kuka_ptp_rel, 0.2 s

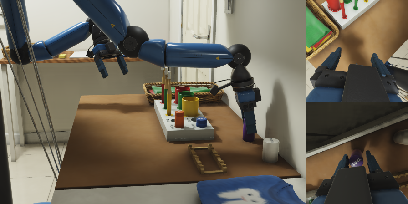R joints 44 36 54 1 -77 -4, 523 -635 49, 17 -14 -98, -64 -77 0, 55. L joints -28 -3 121 27 -94 -45, 377 -58 141, 8 -57 -82, -99 -15 1, 94. Torso joints 692. Base. Camera -384 -1379 447, 56 78 -27, 81 -58 0

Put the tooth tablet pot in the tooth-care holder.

R: PTP_REL {A1 -0.01, A2 0.07, A3 -0.27, A4 0.00, A5 0.18, A6 0.01}
